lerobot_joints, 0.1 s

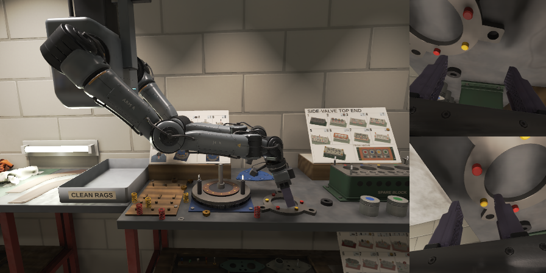R joints 40 -6 -24 47 -3 -68 33, 681 -80 48, 34 -4 -94, 11 99 0, 46. L joints 33 -9 -17 56 11 -61 3, 696 65 78, 50 -5 -87, 10 99 0, 83. Torso joints 511. Base. Camera 426 -847 419, -6 98 -18, 100 5 -2
{"right_j1.pos": 39.5, "right_j2.pos": -5.6, "right_j3.pos": -23.9, "right_j4.pos": 46.7, "right_j5.pos": -3.0, "right_j6.pos": -67.6, "right_j7.pos": 33.0, "right_grip.pos": 49, "left_j1.pos": 33.5, "left_j2.pos": -9.5, "left_j3.pos": -17.3, "left_j4.pos": 56.3, "left_j5.pos": 10.7, "left_j6.pos": -61.4, "left_j7.pos": 3.3, "left_grip.pos": 88, "t1.pos": 510.6, "forward.pos": 0.0, "left.pos": 0.0, "turn_left.pos": 0.0}

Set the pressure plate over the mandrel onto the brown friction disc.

{"right_j1.pos": 40.0, "right_j2.pos": -5.9, "right_j3.pos": -24.0, "right_j4.pos": 44.3, "right_j5.pos": -3.1, "right_j6.pos": -65.7, "right_j7.pos": 32.7, "right_grip.pos": 49, "left_j1.pos": 34.1, "left_j2.pos": -9.9, "left_j3.pos": -16.5, "left_j4.pos": 50.8, "left_j5.pos": 9.9, "left_j6.pos": -56.6, "left_j7.pos": 3.9, "left_grip.pos": 88, "t1.pos": 510.7, "forward.pos": -0.1, "left.pos": -0.2, "turn_left.pos": 0.0}
